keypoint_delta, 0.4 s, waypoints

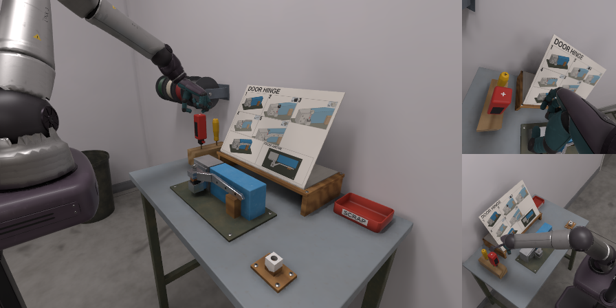R -135 169 895, -4 100 2, 99 3 15, 22, tips 16 21 107, 16 73 108, 6 44 74, -10 40 66, -21 40 59. Base. Camera 416, 0 35 94, 100 1 0

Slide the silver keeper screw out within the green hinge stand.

R502536400512502519498500478t500501499i501498500m500500500r500500500l500500500 B500500500
